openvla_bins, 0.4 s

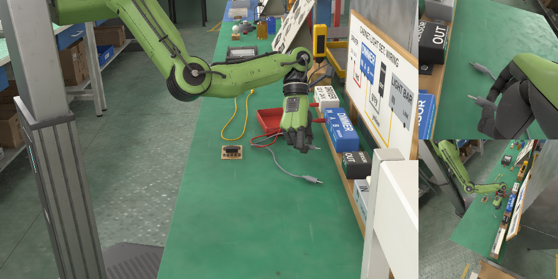R 244 26 1134, 31 87 39, -45 49 -75, 0, tips 18 36 106, 19 56 108, 6 44 63, -10 42 56. Base. Camera 553, -6 -91 -42

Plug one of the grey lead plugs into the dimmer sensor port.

126 118 143 130 73 91 0 128 128 128 128 128 128 128 128 128 128 128 128 128 128 128
